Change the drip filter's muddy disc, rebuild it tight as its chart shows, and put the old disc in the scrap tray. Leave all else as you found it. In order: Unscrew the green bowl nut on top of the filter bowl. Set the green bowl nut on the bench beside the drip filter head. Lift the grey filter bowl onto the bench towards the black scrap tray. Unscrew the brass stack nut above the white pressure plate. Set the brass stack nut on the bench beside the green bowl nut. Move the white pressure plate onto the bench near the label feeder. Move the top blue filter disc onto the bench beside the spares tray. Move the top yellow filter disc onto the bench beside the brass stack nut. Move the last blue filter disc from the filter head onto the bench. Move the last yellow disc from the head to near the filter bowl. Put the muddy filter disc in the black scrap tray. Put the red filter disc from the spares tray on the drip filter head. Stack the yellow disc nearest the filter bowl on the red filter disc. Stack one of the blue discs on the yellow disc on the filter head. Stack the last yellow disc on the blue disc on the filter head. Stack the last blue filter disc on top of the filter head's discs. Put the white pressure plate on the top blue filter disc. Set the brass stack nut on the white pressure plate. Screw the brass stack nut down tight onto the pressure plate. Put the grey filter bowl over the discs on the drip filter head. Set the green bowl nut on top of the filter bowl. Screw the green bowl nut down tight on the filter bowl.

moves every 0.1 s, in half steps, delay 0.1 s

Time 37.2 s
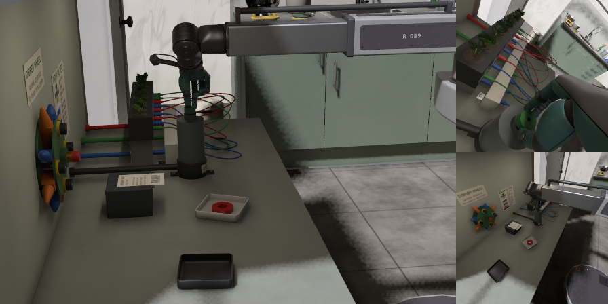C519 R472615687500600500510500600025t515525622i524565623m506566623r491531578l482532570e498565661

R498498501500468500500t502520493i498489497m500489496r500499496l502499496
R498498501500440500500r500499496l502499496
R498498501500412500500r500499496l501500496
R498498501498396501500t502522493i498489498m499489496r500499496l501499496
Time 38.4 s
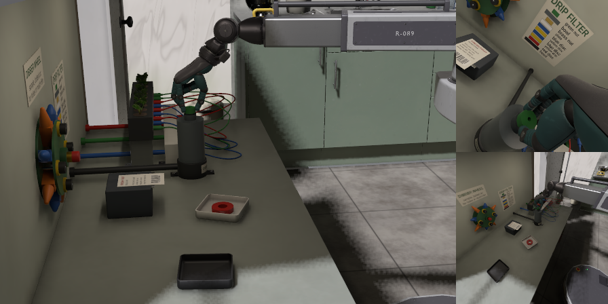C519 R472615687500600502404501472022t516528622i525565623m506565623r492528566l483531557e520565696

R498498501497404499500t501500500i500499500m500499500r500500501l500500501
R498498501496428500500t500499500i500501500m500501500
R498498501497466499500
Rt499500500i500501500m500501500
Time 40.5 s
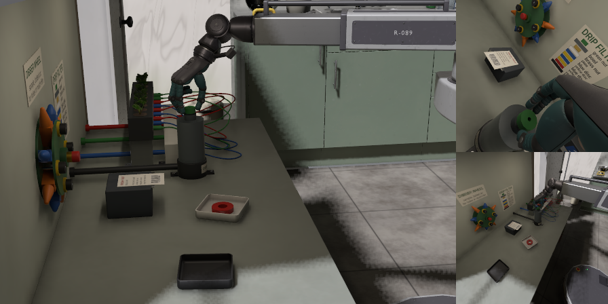C519 R472616687501600500406501467036t515521622i524573623m506573623r491532578l482532570e522565694

R497498499503606501500
R497500499503606501500
R499500498503606501500
R498500501503608501500
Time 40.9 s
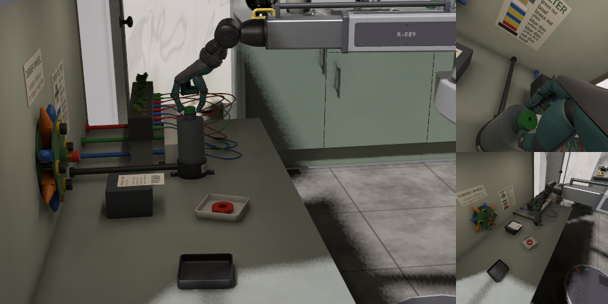C519 R472616687501600499406501534036t515521622i524573623m506573623r491532578l482532570e523565680

R498500501504608498500
R498500501504606498500t500502500m500497500
R498498501502604499500t500505500i500497500m500494500
R498498501502594499500t500509500i500493500m500491500
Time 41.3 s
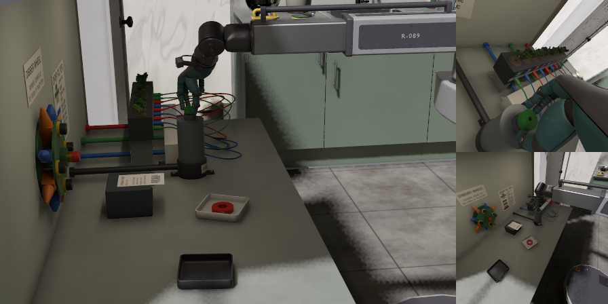C519 R472616687499600499468501595035t515522622i524573623m506572623r491532578l482532570e507565663

R497500499501558497500t500510500i500490500m500494500
R500500500501522497500t500499500i500492500m500494500
Rt501508497i499500499m500494497r500499498l500500499
Rt502518493i498496498m500489495r500499496l501499496
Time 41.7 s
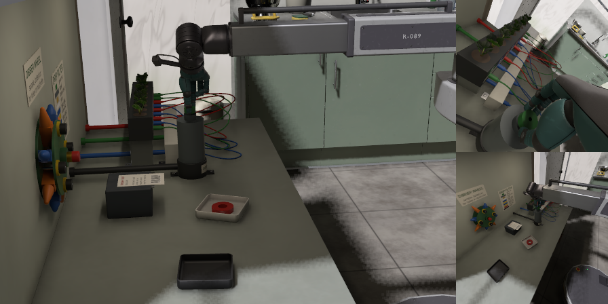C519 R472615687499600500503500600025t515527623i524566623m506567624r491532578l482532570e500565661

R500500500501496497500t503528489i498492497m499486493
R500500500502478499500t502518494i499494499m500489496r500499496l502499496
R502500499500456500500t501516495i499495499r500499496l502500496
R503498501498430501500r500499496l502500496
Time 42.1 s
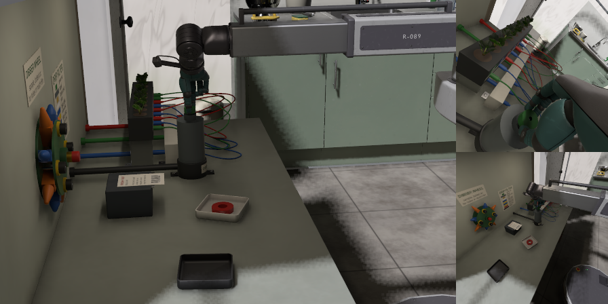C519 R472616687500600501496499600022t516529621i523566622m506566623r492531575l483531566e501566661

R500500500498408501500t499517494i499493498r500499496l501499496
R500500500500398500500t499520493i499492498m499487495r500499496l500499496
R500500500500394500500t499522491i499491498m499486494r500499496l500499496
R500500500498396501500t499523491i499490498m499485494r500499496
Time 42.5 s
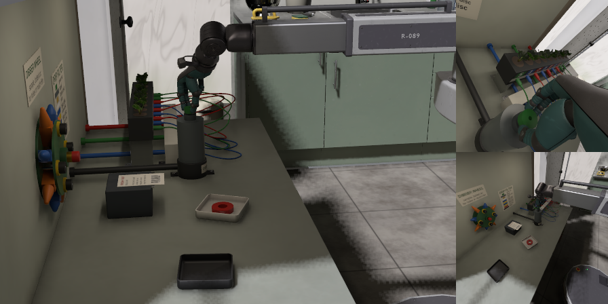C519 R472615687501600500438500578023t517529621i523567622m506566623r492529571l484530561e516565668

R500498500498394501500r500499496l500501498
R500498500498394501500r500500496
R498498501496396502500
R498498501496396502500
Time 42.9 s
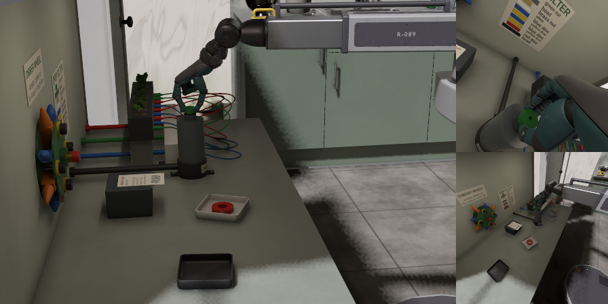C519 R472615687501600501401501512022t516529621i524566622m505566623r492528567l483531557e524565685

R500498500498400501500t499523491r500500497l501500500
R497500499498412501500
R497500499497428499500
R497496499497448499500
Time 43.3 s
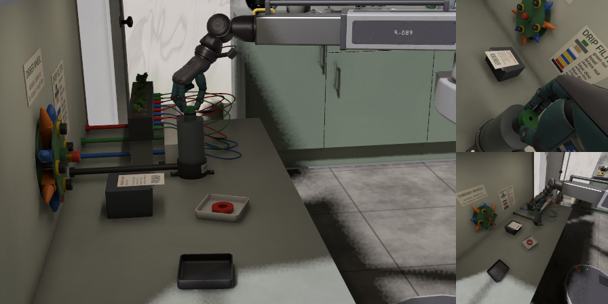C519 R472615686500600501418501443022t515529621i524566622m505566623r492529565l483531557e517565700

R497494499497464499500
R497496499497480499500
hold
hold
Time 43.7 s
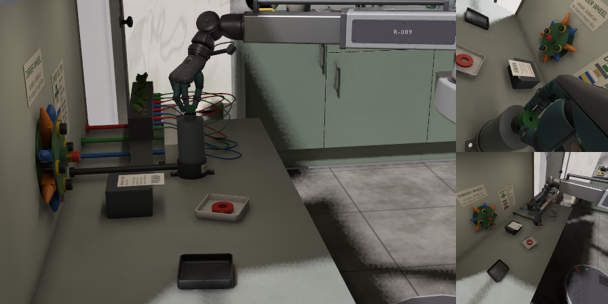C519 R472615687500600501438500422022t515529621i524565622m506566623r492528565l484531556e511565705

R499482498
R501466497
R514462493
R531468487t500516495i499496499m500488495
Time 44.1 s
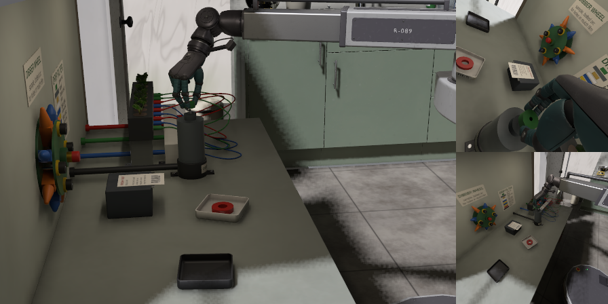C519 R472610686500600500438500422022t514529621i524565622m506567623r492528565l484531556e512560705

R557492476500502500500t500515495
R574522466500504500500
R581556456500504500500t501517494i499495499m500487495
R574584450499504498500t501520493i499493498m500486494
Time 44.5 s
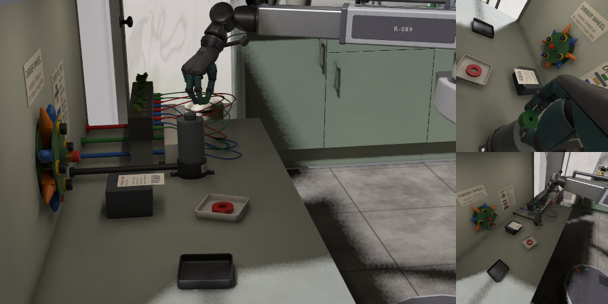C519 R483609681500600500437500423023t514528621i523566622m506567623r492528565l484531556e523560701

R549606449499506498500t501522491i499492498m500485493
R520618455500506500500t502523491i499491498m500484493
R500622464500504500500i499492498
R494618474500504500500
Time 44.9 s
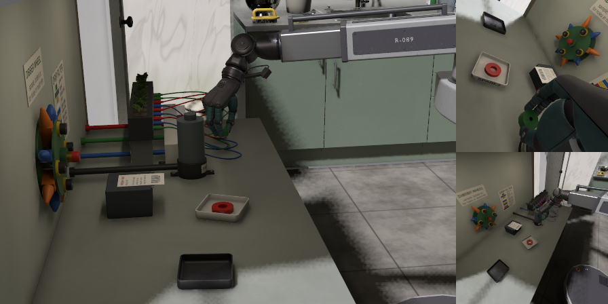C519 R495634670500600500433500425022t514529621i524566622m506567623r492528565l484531556e534584689

R493602486500504500500
R496582493
R499558498
R500542500
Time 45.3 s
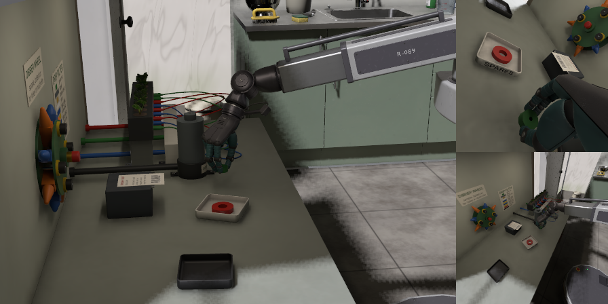C519 R494654667500600500432500427022t515529621i524565622m506567623r492528565l484531556e534598687

R498528501t501520493i499494499m499486494
R498520501t500512496i499497499m499491496
R498510501t500504499i500499500m500497499r500500499
R500504500t500499500i500500499m501500500r500500501l500500501
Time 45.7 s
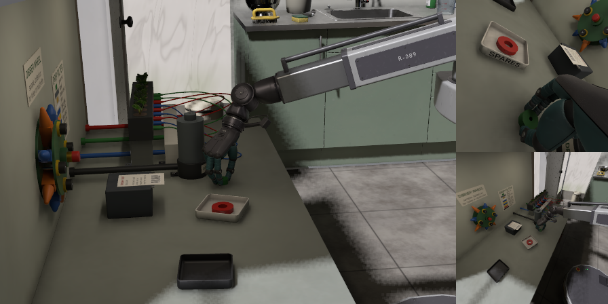C519 R494661667500600500432500427023t514528621i524566622m506567623r492528565l484531556e533604687

R500502500i500501500m501500500r499500500l499500500
Rt500499500m500501500r500500499l500500499
Ri500501500m500501500r500500499l501500500
Rt500497500i500503500m500503500l501500500
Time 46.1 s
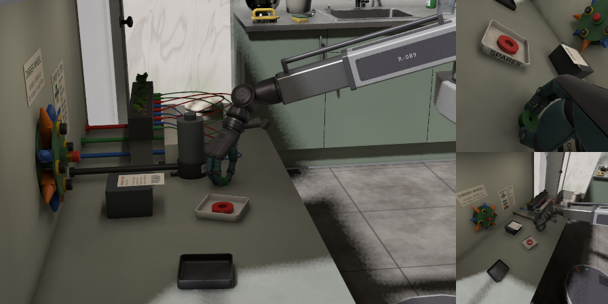C519 R494661667500600500432500427026t514527622i524567622m507568623r492528565l483531556e533604687

Rt500492500i500507501m500508500r500500503l500500502
Rt501488500i500511501m500513500r500499505l499500509
Rt501487500m500513500r499502509l499500507
Rt501490500m500510499l499501510
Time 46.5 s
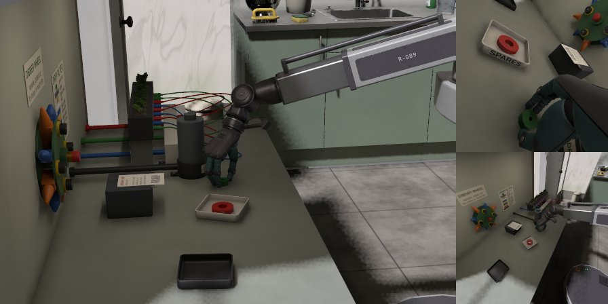C519 R494661667500600500432500427043t515519621i524576623m506577623r492528569l483531561e533604687

R498498501t500493500r499501504l500501505
R498484501t500505500i499497500m500496500r500502504l500501506
R498468501t501518498i499491499m500488499r500500499l501500501
R498446501t502528494i499486498m499483497r500499496l501500497
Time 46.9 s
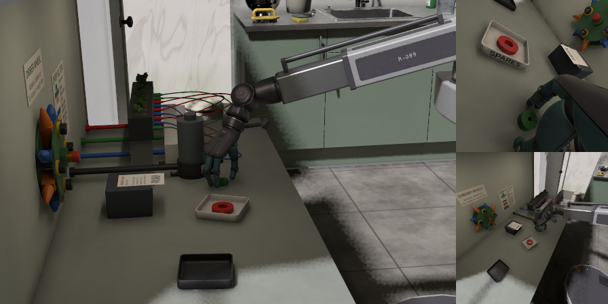C519 R494659667500600500432500427050t515514622i523577623m506582622r491530576l482531568e533601687

R498426501500502500500t500495501i500503500m500501501r500501502l500501503
R495404504500504500500t499488502m500505502
R491390509500510500500t499485503i501510501r500501503l500501502
R483384515499520498500m500503500r500500501l500501502
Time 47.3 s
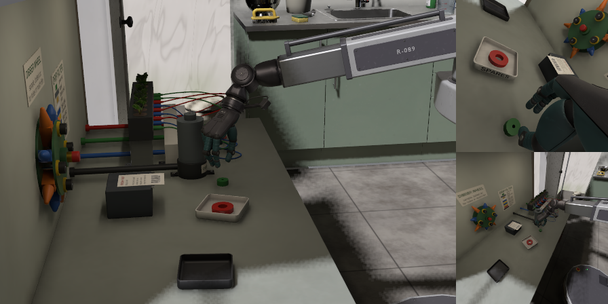C519 R493644667500600500431500428039t516521621i523575623m506577623r492531577l482532569e534590687

R477386520499532498500t500499500m500501500
R465396528500544500500
R458412536500552500500
R453434541500556500500
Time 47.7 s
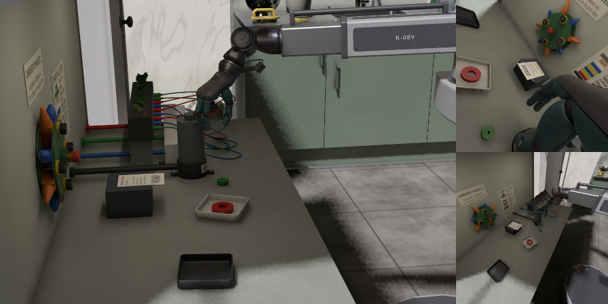C519 R489620672500600500416500445048t515516622i524579623m506579623r492531578l482532570e534569687

R451454544500558500500
R450468543501554502500
R453480541503548501500
R461496535503540501500
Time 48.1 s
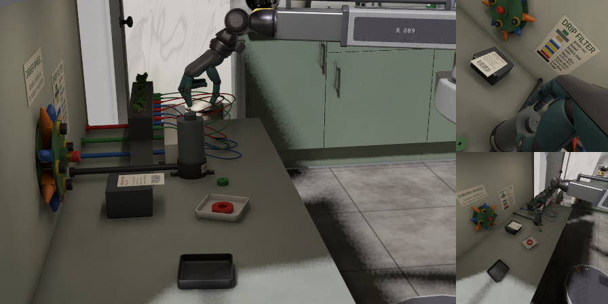C519 R479608681500600499401500484048t515516622i524579623m506579623r492531578l482533570e530559687

R470512526501532502500
R480532514500522500500
R492546506502514499500
R496546502502508499500
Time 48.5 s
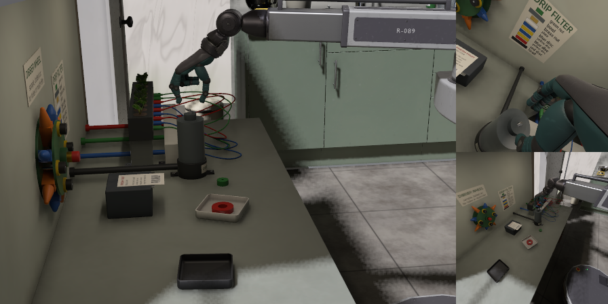C519 R472610686500600499400500508048t515516622i524579623m506579623r492531578l482533570e525561686

R498540501t500502500i500498500m500497500
R498530501t500506500i500494500m500494500
R500520500t500509500i500491500m500491500
R500510500t500510500i500489500m500490500
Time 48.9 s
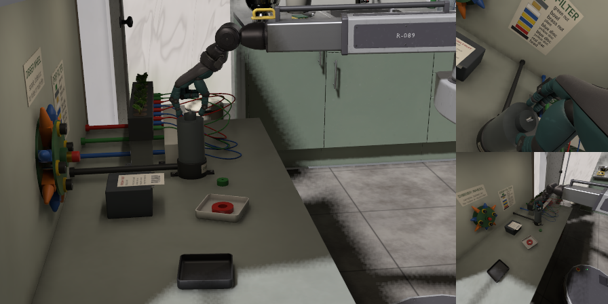C519 R472619686501600500401501512044t515518622i524577623m506577623r492531578l482533570e524568685

Rt500510500i500489500m500489500
Rt500509500i500494500m500494500
Rt500499500i500498500m500498500
Rt501510496i499494498m500494497r500500497l501499499
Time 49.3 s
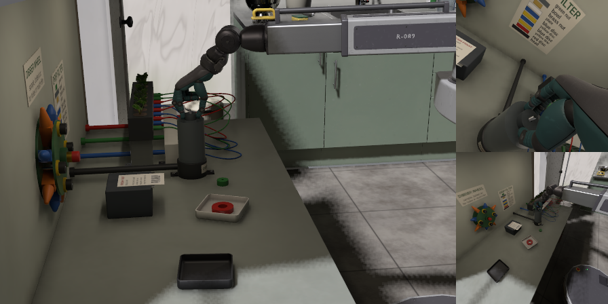C519 R472620686501600500401501512026t515526623i524566623m506568624r492531578l482533570e524569685

Rt502520492i498489497m500488495r500499496l501499496
R500498500t503527489i498486496m499485493r500499496l502499496
R500482500t502526490m499486494r500499496l502499496
R500464500t502526490i498486497m499485494r500499496l502500496
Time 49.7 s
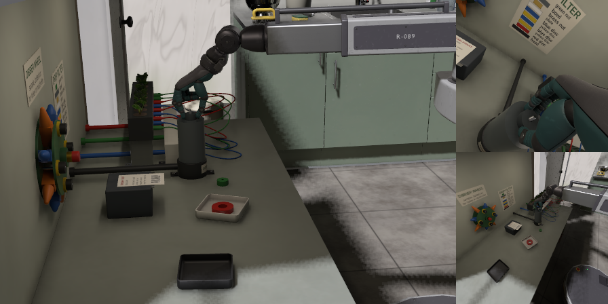C519 R472620686501600500401501512024t516527622i524565623m506567623r492531575l483531567e524569685

R498446501r500499496l501499496
R498432501r500499496l501499496
R500424500r500499496l500499496
R500422500
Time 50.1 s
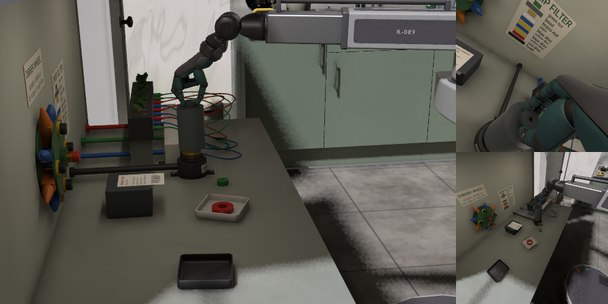C519 R472607686500600500401500512023t516527622i524564623m506567623r492529571l484530561e524556685

R498422501r500499496l500500498
R498422501r500499496l500501498
R498424501
R497430499r500500496l500501499
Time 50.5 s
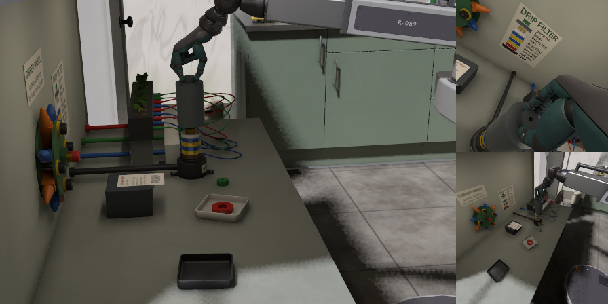C519 R472592686500600500401500512023t516527622i524564623m506567623r492528568l483530558e524545685

R497442495
R496458482
R493482459
R491504436
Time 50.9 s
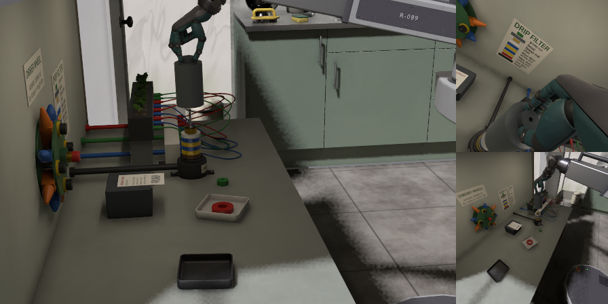C519 R471579683501600500401501512023t516527622i524564623m506567623r492528565l483531557e523534681

R488524412
R485536396
R483544388
R484550385
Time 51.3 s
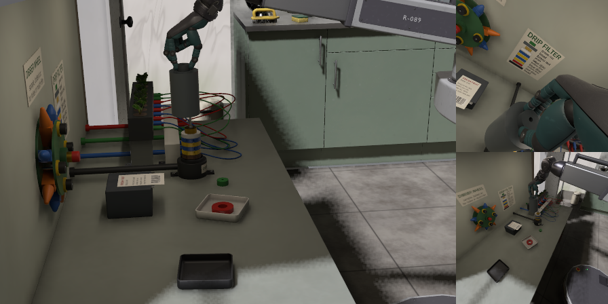C519 R469585664501600500401501512023t516527622i524564623m506567623r492528565l483531557e520540663

R485552383
R484552385
R484550385
R484550385
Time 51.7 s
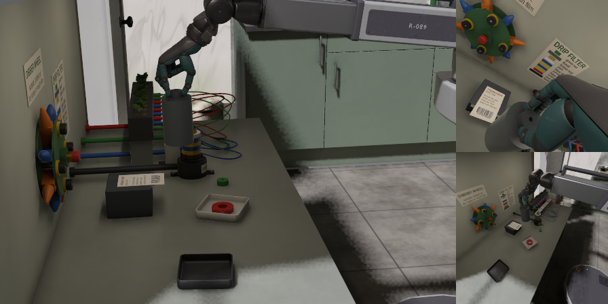C519 R466595641501600501401501512023t516527622i524564623m506567623r492528565l483531557e518547646

R484550385
R485550387
R485552387
R485554389
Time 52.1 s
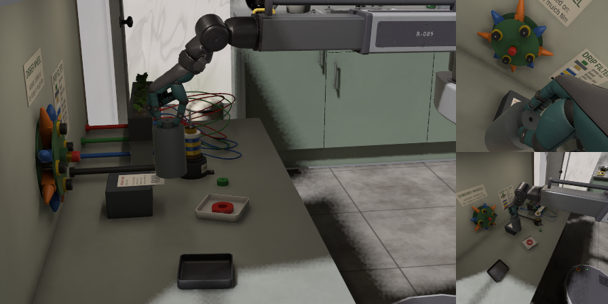C519 R463606616501600501401501512023t516527622i524564623m506567623r492528565l483531557e514557624

R487558397
R488560412
R491560440
R494554465
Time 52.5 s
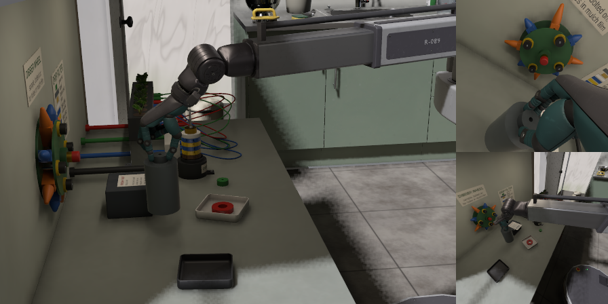C519 R460620591501600500401501512023t516527622i524564623m506567623r492528565l483531557e509571602

R497544486
R499534498
R500524504
R500516504t501519494i498490498m500490497
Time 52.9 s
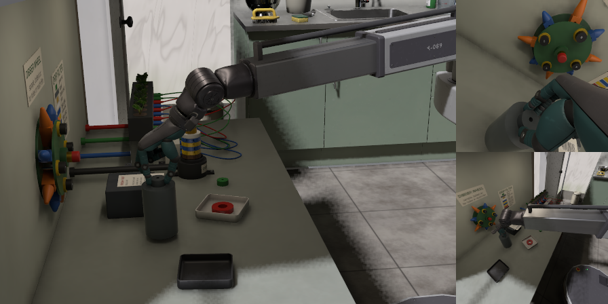C519 R459630588501600500401501511023t516527622i524564623m506567623r492528565l483531557e509578600

R499508503t500506498i499497499m500497499r500500499
R499504503t500499500i500501500m500501500r500500501
Rr499500500
Ri500501500m500501500r500500499
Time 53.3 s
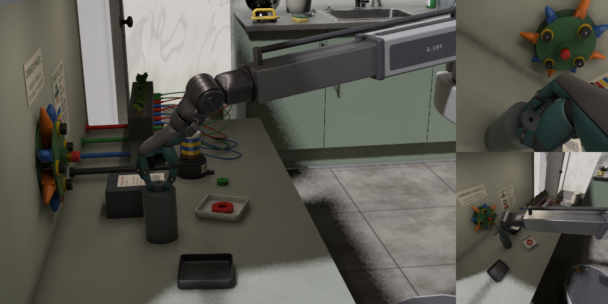C519 R459631588500600500401500512026t515526622i524565623m506568623r492528565l483531557e509579600

Rt501500500i500501500m500501500r500500499
Rt500497500i500503500m500503500
Rt500493500i500509500m500507500r500500503l500500502
Rt500491500i500511500m500509500l500500508
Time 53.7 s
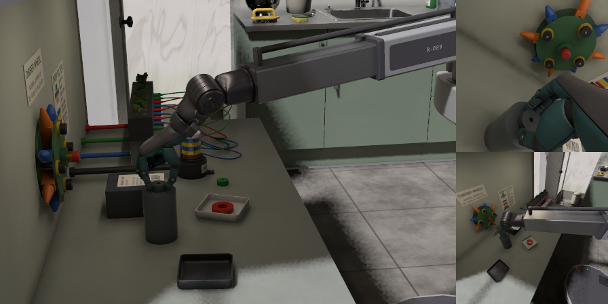C519 R459632588501600500401501512029t516524622i524567623m506570623r492528565l483531557e509579600

Rt500493500i499510500r499502507l500500506
R500498504t500497500r499501506l499501509
Rr500501505l499501505
Rr500501503l500501504
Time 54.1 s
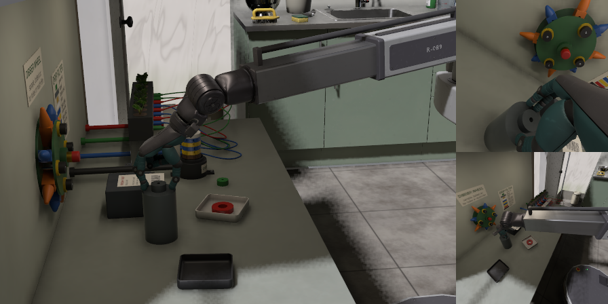C519 R459631589501600500401501512047t515516622i524578623m506578623r492529572l482531564e509579600

Rr500501503l500501502
Rt500499500m500501500l500501502
R498490501r500501502l500501502
R498474501l500500503
R500460509500504500500
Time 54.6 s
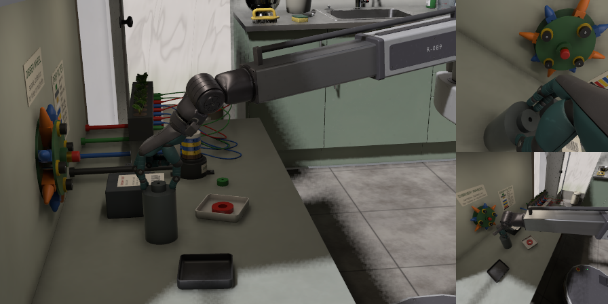C519 R459631589501600500401500512048t515516622i523579623m506579623r492530577l482532568e509579601

R502454521500512500500l500500501
R505454547500522500500l501500501
R510458575500534500500
R512464597500548500500
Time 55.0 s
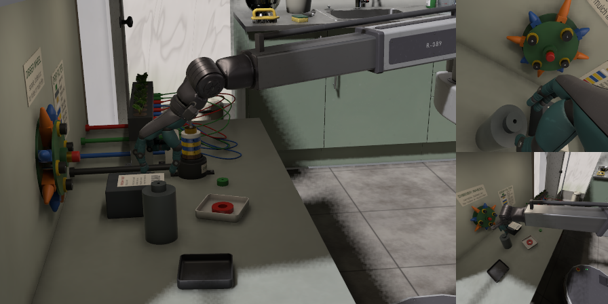C519 R460620596500600500403500524049t515515622i523579623m506579623r492531578l482532570e510569605

R514474605500556500500
R513478607502560499500
R513480603502560499500
R511484599502560499500
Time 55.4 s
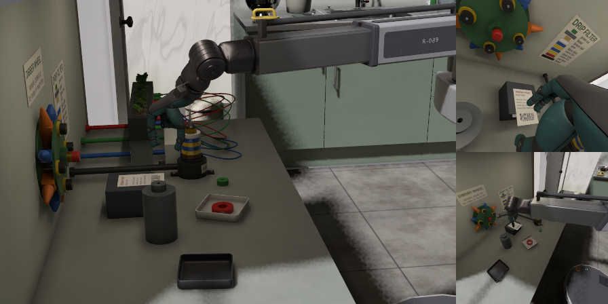C519 R463615618500600499421500561049t515515622i523579623m506579623r492531578l482532571e510564615

R511486595502560499500
R510486593502562499500
R510484593502562499500
R511484595502560499500
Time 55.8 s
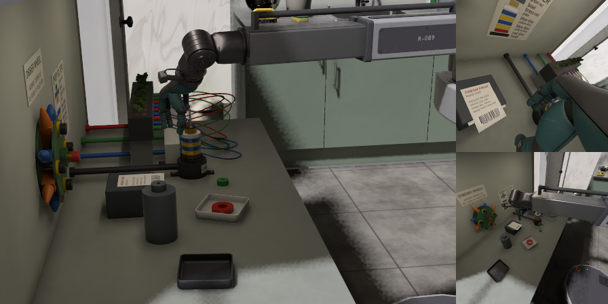C519 R465612635500600500450500587049t515515622i523579623m506579623r492531578l482532571e506562622

R511484595501560497500
R512484597501560497500
R512484601502562499500
R513488607502560499500
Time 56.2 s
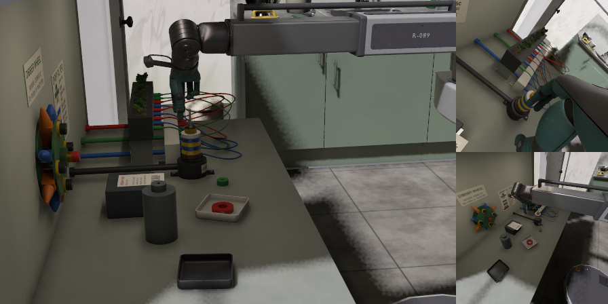C519 R468608656500600500493500600049t515515622i523579623m506579623r492531578l482532571e498559635

R513492612499558498500
R513500603499552498500
R510510589502540499500
R508530561502528499500
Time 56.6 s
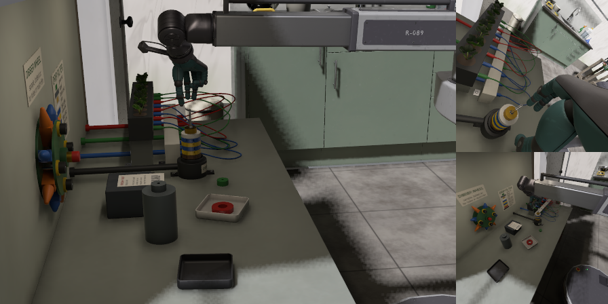C519 R471606679500600499536501593049t515515622i523579623m506579623r492531578l482532571e489557655

R504548531502516499500
R501562511500508500500
R499572503500502500500
R500568500
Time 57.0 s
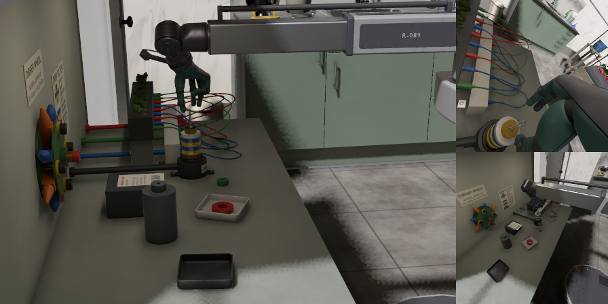C519 R472615687500600500549500587049t515515622i523579623m506579623r492531578l482532571e487566663

R500554500i500503500m500499500
R500538500t500504500i500499500m500495500
R500526500t500507500i500495500m500492500
R498514501t500510500i500492500m500489500
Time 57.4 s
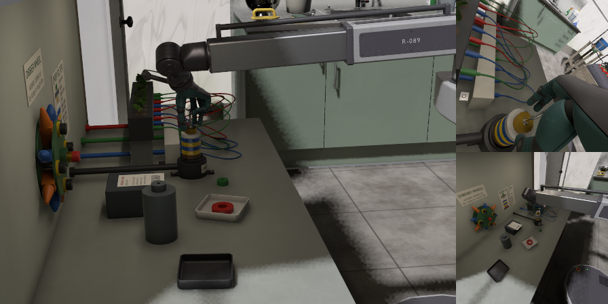C519 R472628687500600500549500587046t515517622i523580623m506577623r492531578l482532571e487577663

R498506501t500509500i500492500m500489500
Rt500507500i500492500m500494500
Rt500497500i500492500m500494500
Ri500492499m500499499
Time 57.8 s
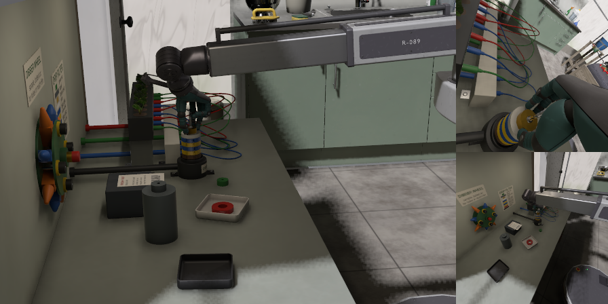C519 R472630687500600500549500587029t515524622i524570623m506567624r492531578l482532571e486578663

Rt500506498i500495499m500495498
Rt501518495i499492498m500491496r500499496l501500497
Rt502526492i498489497m500487495l501499496
Ri498488497r500499496l502499496
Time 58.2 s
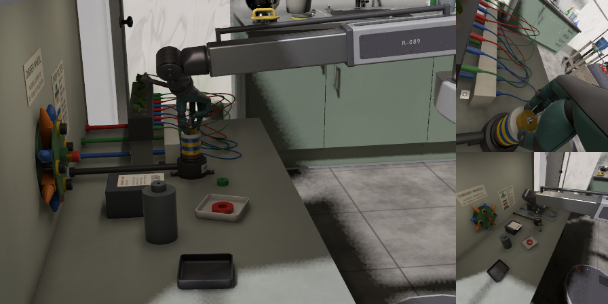C519 R472630687500600500549500587026t515524622i524565623m506565623r492531578l482532570e486578663

Rm500487495r500499496l502499496
Ri499487497r500499496l502500496
Rt503524492r500499496l501499496
R498498501500488500500m499486494r500499496l501499496
